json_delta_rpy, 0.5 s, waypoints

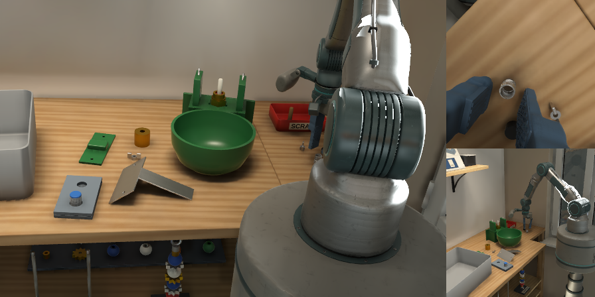R 584 21 49, 1 0 -100, 65 76 0, 31. Base. Camera -701 149 741, 86 8 -50, 14 -99 9

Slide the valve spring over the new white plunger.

{"arm": {"position": {"x": -3.1, "y": -5.6, "z": -30.6}, "rotation": {"roll": 0.0, "pitch": 0.1, "yaw": 0.0}}, "base": {"forward": 0.0, "left": 0.1, "turn_left": 0.0}}
